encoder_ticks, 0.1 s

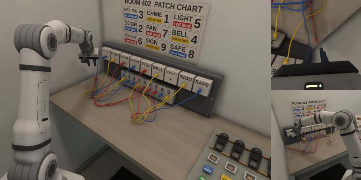R joints -10 22 87 6 41 -12, 703 132 157, 47 16 -87, -32 95 0, 26. Torso joints 361. Camera -184 -403 608, 81 23 -53, 29 -96 2
1932,2299,3041,2119,2519,1910,26,361

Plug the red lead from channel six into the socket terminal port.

1932,2311,3044,2137,2499,1878,26,361
